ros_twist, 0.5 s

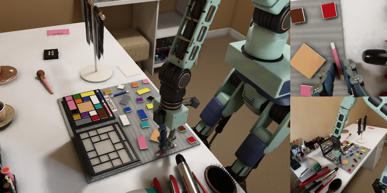R 466 101 41, -1 -1 -100, -17 99 -1, 19. Base. Camera 832 635 732, -37 -70 -61, -90 43 5

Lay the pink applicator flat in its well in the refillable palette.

twist: {linear: {x: 0.000, y: 0.000, z: -0.015}, angular: {x: 0.00, y: 0.00, z: 0.00}}
gripper: {position: 0.019}
cmd_vel: {linear: {x: 0.000, y: 0.000}, angular: {z: 0.000}}
